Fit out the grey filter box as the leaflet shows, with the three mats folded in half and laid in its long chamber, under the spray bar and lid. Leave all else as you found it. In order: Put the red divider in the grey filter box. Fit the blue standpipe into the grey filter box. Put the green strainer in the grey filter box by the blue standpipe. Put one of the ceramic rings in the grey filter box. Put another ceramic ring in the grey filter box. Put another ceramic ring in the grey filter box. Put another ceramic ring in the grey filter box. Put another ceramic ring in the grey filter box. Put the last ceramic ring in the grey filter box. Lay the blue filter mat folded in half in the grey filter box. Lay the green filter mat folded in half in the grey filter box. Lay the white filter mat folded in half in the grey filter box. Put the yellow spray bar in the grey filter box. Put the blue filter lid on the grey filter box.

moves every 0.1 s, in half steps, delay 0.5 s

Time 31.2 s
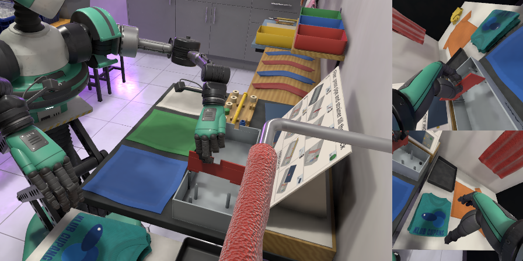C534 R434617365500600500583500445096t515488623i521606624m504606625r487607622l472604602e331579357 L514633412518598488530506595000t515459624i524445625m506445625r490457556l478458551e495601519

hold
hold
L502500500498500498500
hold
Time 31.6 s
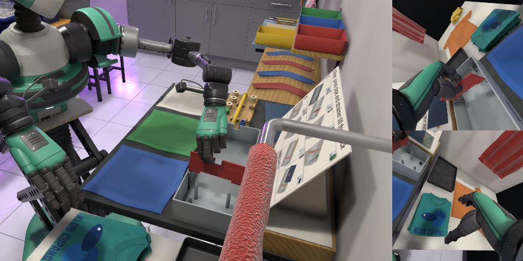C534 R434617365500600500583500445096t515488623i521606624m504606625r487607622l472604602e331579357 L515633411518598488531506595000t515459624i524445625m506445625r490457556l478458551e495601519

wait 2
L498502502500500498500
L498504502
L498506502
L500504500
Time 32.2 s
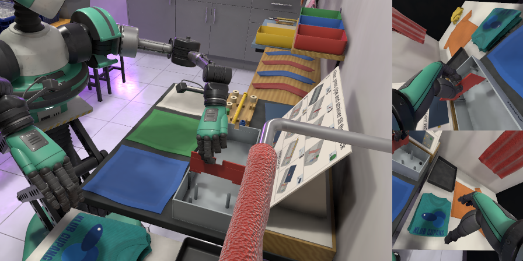C534 R434617365500600500583500445096t515488623i521606624m504606625r487607622l472604602e331579357 L516633411519597487531507595000t515459624i524445625m506445625r490457556l478458551e495601519

L498504500498500498500t502486495m499507497
L498506500
L498506502500500498500
L500498502
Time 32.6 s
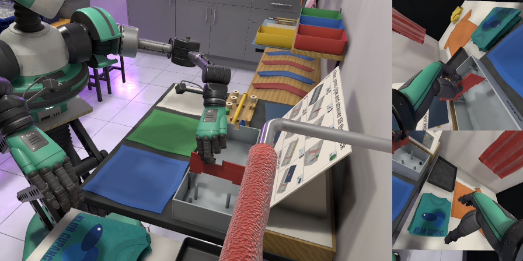C534 R434617365500600500583500445096t515488623i521606624m504606625r487607622l472604602e331579357 L515634411520597487531507595000t515459624i524445625m506445625r490457556l478458551e495601519

hold
hold
hold
hold
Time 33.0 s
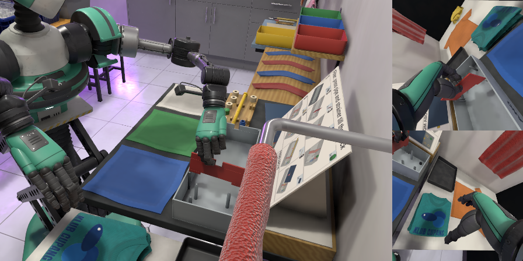C534 R434617365500600500583500445096t515488623i521606624m504606625r487607622l472604602e331579357 L516634411521597486531507595000t515459624i524446625m506445625r490457556l478458551e495601520

hold
L498498500
L498498498
L498498498500498498500
hold
L498500500
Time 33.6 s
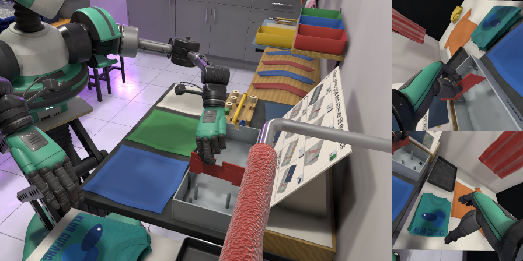C534 R434617365500600500583500445096t515488623i521606624m504606625r487607622l472604602e331579357 L516634411521597486531507595000t515459624i524446625m506445625r490457556l478458551e495601520

L498502502498500498500
hold
L498502502
L498502500500500498500
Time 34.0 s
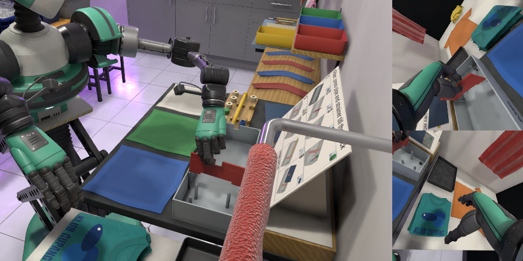C534 R434617365500600500583500445096t515488623i521606624m504606625r487607622l472604602e331579357 L515634411522597487530506595000t515459624i524446625m506445625r490457556l478458551e495601519

L498504500500500496500
L498504500498500496500
L498504502
hold
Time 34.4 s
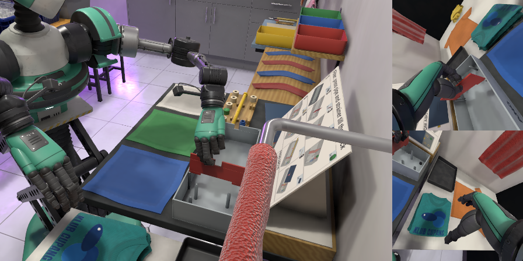C534 R434617365500600500583500445096t515488623i521606624m504606625r487607622l472604602e331579357 L515634411523596486530507595000t515459624i524446625m506445625r490457556l478458551e495601520

hold
hold
L498502500
L498506500
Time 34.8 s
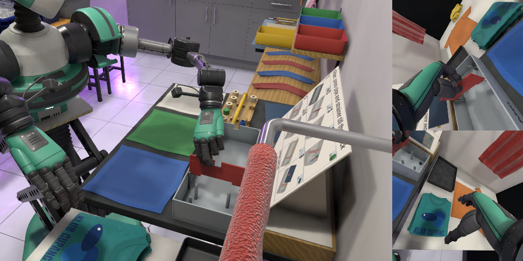C534 R434617365500600500583500445096t515488623i521606624m504606625r487607622l472604602e331579357 L515635411525596486530506595000t515459624i524446625m506445625r490457556l478458551e495601521

L500510500
L500512500
L500512500
L500510500
L500510500500500498500
L500510500
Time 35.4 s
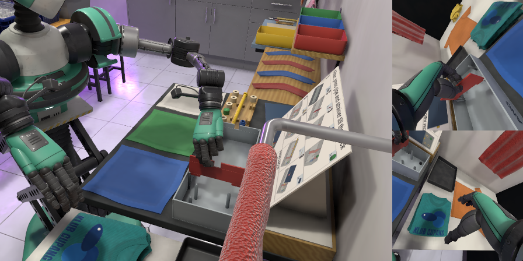C534 R434617365500600500583500445096t515488623i521606624m504606625r487607622l472604602e331579357 L515636411525596486530506595000t515459624i524446625m506445625r490457556l478458551e495602521

L498510500
L500510500
L500512502
L500512502
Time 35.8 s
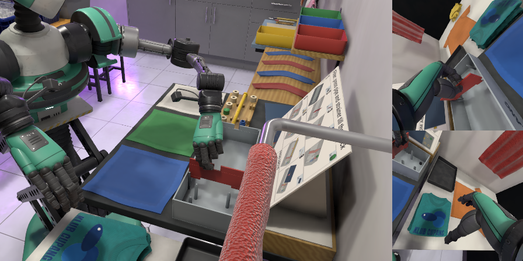C534 R434617365500600500583500445096t515488623i521606624m504606625r487607622l472604602e331579357 L515639411525596486530506595000t515459624i524446625m506445625r490457556l478458551e494603521

L498510500
L498510500
L500510500
L500510500
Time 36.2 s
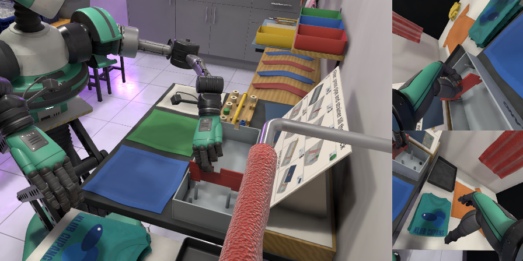C534 R434617365500600500583500445096t515488623i521606624m504606625r487607622l472604602e331579357 L515641411526596486530506595000t515459624i524446625m506445625r490457556l478458551e494603521

L500510500
L500512500
L500512500
L500510500
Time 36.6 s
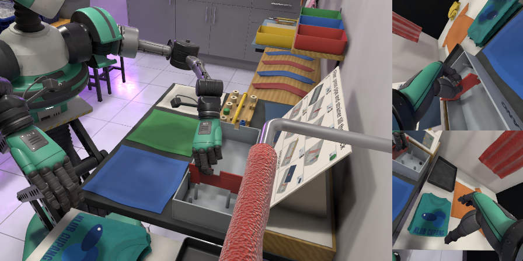C534 R434617365500600500583500445096t515488623i521606624m504606625r487607622l472604602e331579357 L515643411526596486530506595000t515459624i524446625m506445625r490457556l478458551e494604521

L500510500
L500510500
L500512500
L500512500
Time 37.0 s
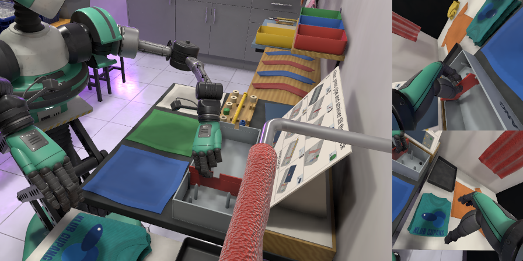C534 R434617365500600500583500445096t515488623i521606624m504606625r487607622l472604602e331579357 L515646411526596486530506595000t515459624i524446625m506445625r490457556l478458551e494605521

L498512500
L498510500
L498508502
L500500500
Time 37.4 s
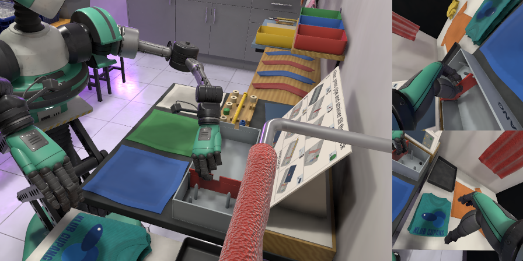C534 R434617365500600500583500445096t515488623i521606624m504606625r487607622l472604602e331579357 L515648411526596486530506595000t515460624i524446625m506445625r490457556l478458551e493606521

hold
L500500500
hold
hold
